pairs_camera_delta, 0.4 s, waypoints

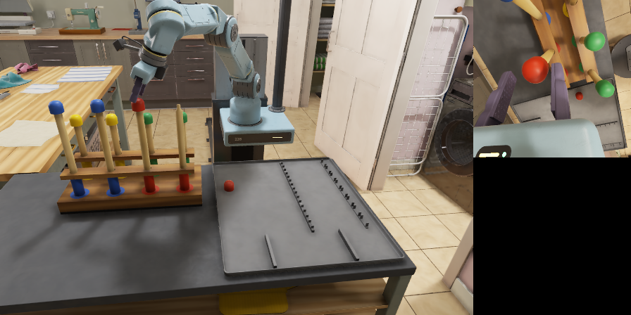R -258 -178 847, -45 76 46, 4 -50 87, 47. Base. Camera 1478, 1 -87 -49

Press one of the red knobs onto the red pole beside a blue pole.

position x=-3 y=-11 z=+21 | base forward=+0 left=+0 turn_left=+0.0
